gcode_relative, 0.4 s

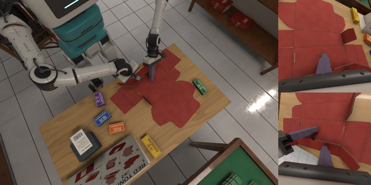R 460 59 816, 0 35 -94, 1 -94 -35, 0. L 536 133 788, 38 -38 -84, 0 -91 41, 0. Base. Camera 754 -192 1600, -24 23 -94, 70 71 -1

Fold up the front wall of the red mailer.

T1 G91 G1 X-50.8 Y24.3 Z19.1
M100 (base) 0.4 0.1 0.0
